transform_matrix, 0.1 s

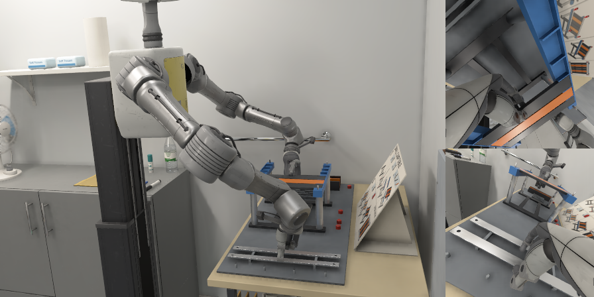R 463 -162 37, -20 2 -98, 10 99 0, 18, tips 16 26 122, 17 75 124, 7 47 81, -11 44 71. L 478 223 172, -11 -99 0, -4 1 100, 3, tips 17 -41 134, 25 -60 135, 6 -60 135, -11 -60 131. Base. Camera 578 -1435 687, -21 95 -23, 98 20 -6
right matrix: -0.973 0.105 -0.205 0.463 0.102 0.995 0.024 -0.162 0.206 0.002 -0.978 0.037; gripper: 0.018; thumb: 0.016 0.026 0.122; index: 0.017 0.075 0.124; middle: 0.007 0.047 0.081; ring: -0.011 0.044 0.071
left matrix: 0.993 -0.045 -0.110 0.478 -0.110 0.006 -0.994 0.223 0.045 0.999 0.001 0.172; gripper: 0.003; thumb: 0.017 -0.041 0.134; index: 0.025 -0.060 0.135; middle: 0.006 -0.060 0.135; ring: -0.011 -0.060 0.131
base: 0.000 0.000 0.000

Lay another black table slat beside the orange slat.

right gripper: 0.019; thumb: 0.015 0.026 0.122; index: 0.017 0.076 0.124; ring: -0.011 0.043 0.071
left matrix: 0.993 -0.044 -0.110 0.478 -0.110 0.005 -0.994 0.223 0.045 0.999 0.000 0.171; gripper: 0.002; thumb: 0.017 -0.040 0.134; index: 0.025 -0.061 0.135; middle: 0.006 -0.061 0.135; ring: -0.011 -0.061 0.131
